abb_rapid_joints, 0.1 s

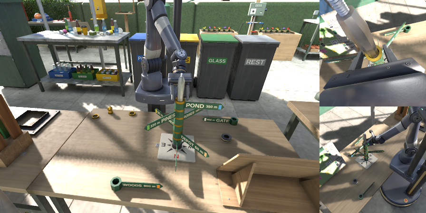R joints -40 13 119 96 -25 107, 447 205 323, 76 9 -64, 12 -99 0, 60. Torso joints 439. Base. Camera 1167 200 729, -84 -11 -54, -13 99 0
MoveAbsJ [-40.2,13.4,118.9,95.7,-25.1,106.8], vmax, fine, tool0;
g_MoveTo 59.7;
Set_torso [438.9];
Set_base [0.0,0.0,0.0];

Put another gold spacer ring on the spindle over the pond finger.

MoveAbsJ [-40.1,13.4,118.9,95.6,-25.0,106.9], vmax, fine, tool0;
g_MoveTo 66.3;
Set_base [0.0,-0.1,0.0];
